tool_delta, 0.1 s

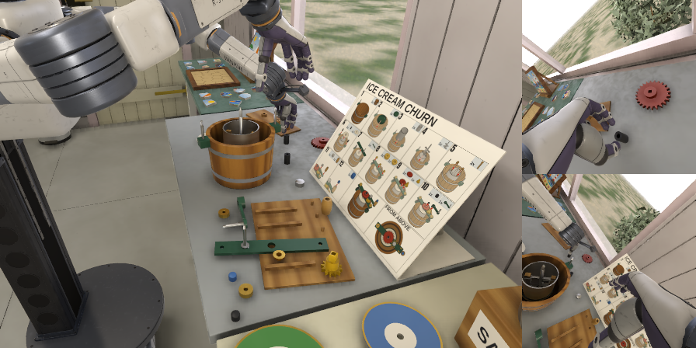R 37 229 743, 0 100 0, 68 0 74, 96, tips 15 -12 123, 21 106 124, 4 106 125, -13 107 122, -28 104 102. L 89 507 1108, 0 100 0, -46 0 -89, 27, tips 15 -26 124, 24 -68 125, 6 -68 125, -10 -40 66, -21 -39 60. Base. Camera 1341, 0 53 85, 100 0 0

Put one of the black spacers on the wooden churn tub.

R500500500t500500500i500500500r500500500 L500500513500500500501t500501500i500500500m500500500r500500500l501500500 B500500500
